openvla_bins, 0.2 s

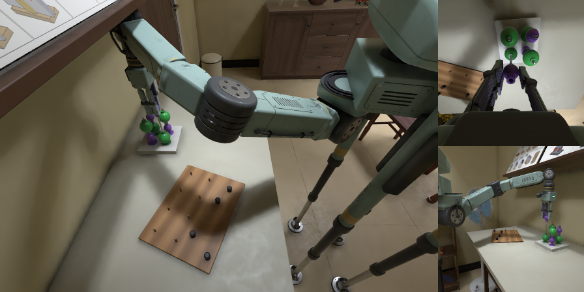R -218 -133 683, 4 69 72, 11 -72 68, 30. Base. Camera 583, -4 -69 -72

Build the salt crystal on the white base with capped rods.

128 130 131 128 128 128 53 128 128 128
